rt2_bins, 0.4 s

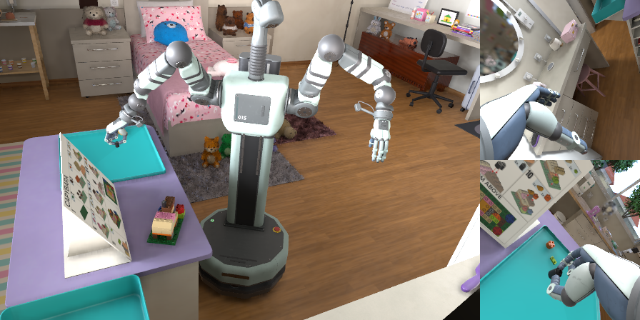R 286 -524 909, 0 -1 -100, 43 -90 0, 5, tips 14 26 90, 15 50 91, 6 38 53, -8 35 47. L 324 459 1041, 0 0 -100, -100 0 0, 81, tips 13 10 103, 18 -89 104, 3 -90 105, -11 -90 102. Base. Camera 1516 100 1688, -84 -8 -53, -14 99 6

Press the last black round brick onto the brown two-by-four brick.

0 204 180 135 127 128 180 255 128 128 128 128 128 128 128 128 128 128 128 128 128 128 128 128 128 128 0 128 128 128 128 128 128 128 128 128 128 128 128 128 128 128
